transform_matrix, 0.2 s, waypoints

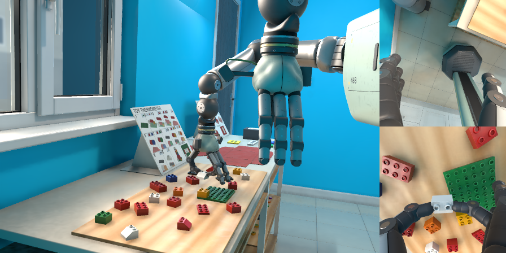R 510 -302 64, 1 0 -100, -86 51 -1, 25, tips 0 -22 128, 23 83 143, 0 21 130, -23 87 141. L 395 291 279, 0 0 -100, 0 -100 0, 126, tips 0 76 145, 23 -74 147, 0 -74 147, -23 -74 147. Base. Camera 501 863 373, 6 -99 -12, -100 -6 5
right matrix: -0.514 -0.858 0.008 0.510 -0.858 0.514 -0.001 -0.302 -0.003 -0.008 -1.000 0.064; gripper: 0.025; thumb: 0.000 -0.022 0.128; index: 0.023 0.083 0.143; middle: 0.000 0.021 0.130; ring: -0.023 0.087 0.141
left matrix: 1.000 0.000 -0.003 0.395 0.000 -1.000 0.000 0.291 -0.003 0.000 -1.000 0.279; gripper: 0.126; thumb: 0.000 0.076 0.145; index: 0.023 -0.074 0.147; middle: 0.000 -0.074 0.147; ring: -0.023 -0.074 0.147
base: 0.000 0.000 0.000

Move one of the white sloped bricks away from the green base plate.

right matrix: -0.514 -0.858 0.006 0.466 -0.858 0.514 -0.001 -0.332 -0.002 -0.005 -1.000 0.071; gripper: 0.011; thumb: 0.000 -0.004 0.118; index: 0.023 0.080 0.144; middle: 0.000 -0.010 0.109; ring: -0.023 0.082 0.144
left matrix: 1.000 0.000 -0.001 0.395 0.000 -1.000 0.001 0.290 -0.001 -0.001 -1.000 0.279
